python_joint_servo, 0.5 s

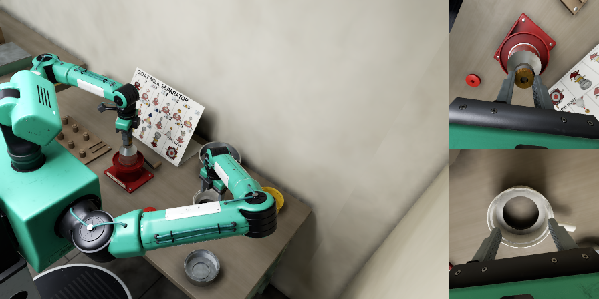R joints 110 45 -123 107 -82 69 -119, 562 -249 103, 0 -1 -100, -8 -100 1, 78. L joints 91 39 -83 120 94 -96 -160, 474 127 197, 0 1 -100, 87 49 0, 29. Torso joints 571. Base. Camera -201 -720 1171, 63 38 -67, 62 -77 15
right.servo_j([1.916, 0.789, -2.149, 1.871, -1.433, 1.202, -2.073])
right.gripper.move(0.078)
left.servo_j([1.592, 0.681, -1.456, 2.094, 1.644, -1.679, -2.789])
left.gripper.move(0.029)
torso.move(0.571)
base.move(0.000, 0.000, 0.000)

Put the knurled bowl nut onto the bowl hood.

right.servo_j([1.916, 0.788, -2.149, 1.870, -1.433, 1.202, -2.073])
left.servo_j([1.591, 0.682, -1.456, 2.093, 1.645, -1.680, -2.792])
left.gripper.move(0.039)
